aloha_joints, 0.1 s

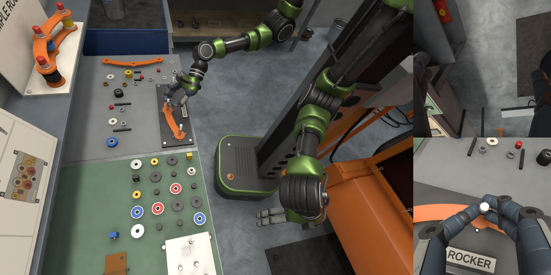R joints -27 5 81 47 -55 47, 566 89 79, 70 29 -65, 50 -85 16, 1, tips 0 -10 144, 12 9 146, -12 9 146. L joints 64 -8 109 -40 -108 -77, 161 541 96, 3 8 -100, -100 7 -2, 126, tips 0 75 145, 12 -74 147, -12 -74 147. Torso joints 790. Base. Camera 469 640 702, -9 -53 -84, -99 -3 12
[1.116, -0.141, 1.904, -0.692, -1.893, -1.341, 1.00, 0.000, 0.075, 0.145, 0.012, -0.074, 0.147, -0.012, -0.074, 0.147, -0.466, 0.081, 1.419, 0.816, -0.952, 0.814, 0.01, 0.000, -0.010, 0.144, 0.012, 0.009, 0.146, -0.012, 0.009, 0.146, 0.790, 0.000, 0.000, 0.000]

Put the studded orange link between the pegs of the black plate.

[1.117, -0.141, 1.905, -0.692, -1.893, -1.342, 1.00, 0.000, 0.075, 0.145, 0.012, -0.074, 0.147, -0.012, -0.074, 0.147, -0.454, 0.133, 1.376, 0.794, -1.031, 0.893, 0.00, 0.000, -0.002, 0.141, 0.012, 0.002, 0.143, -0.012, 0.001, 0.143, 0.790, 0.000, 0.000, 0.000]
